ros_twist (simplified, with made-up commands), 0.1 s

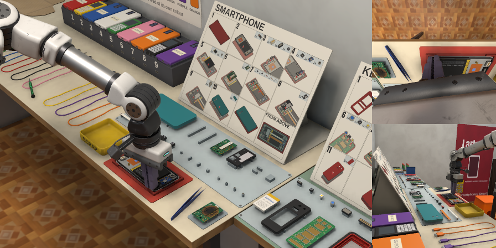R 627 -148 24, 1 -1 -100, 5 100 -1, 4. Camera -232 -897 949, 67 49 -56, 57 -82 -5

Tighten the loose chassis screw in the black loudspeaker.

twist: {linear: {x: 0.009, y: 0.009, z: 0.000}, angular: {x: 0.02, y: -0.02, z: -1.92}}
gripper: {position: 0.005}
